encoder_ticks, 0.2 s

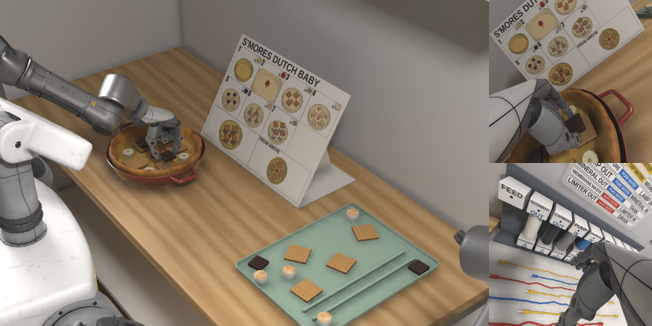R joints 64 71 -38 81 -115 80 -145, 713 -408 238, 0 0 -100, 97 -26 0, 104, tips 9 -10 133, 25 112 135, 7 113 135, -11 113 131. L joints 62 107 -98 113 51 -21 60, 526 596 61, 0 -1 -100, -99 -12 0, 17, tips 15 -28 134, 16 -75 136, 7 -47 76, -11 -44 68. Torso joints 688. Base. Camera -81 -942 1163, 39 72 -57, 87 -48 -1
2773,2856,1611,2971,734,2957,401,104,9,-10,133,25,112,135,7,113,135,-11,113,131,2753,3262,935,3339,2628,1805,2734,17,15,-28,134,16,-75,136,7,-47,76,-11,-44,68,688,0,0,2048

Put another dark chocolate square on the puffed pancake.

2773,2857,1611,2972,734,2957,401,104,9,-10,133,25,112,135,7,113,135,-11,113,131,2720,3246,933,3323,2555,1828,2798,2,14,-31,133,16,-72,135,7,-47,76,-11,-44,68,688,0,0,2048
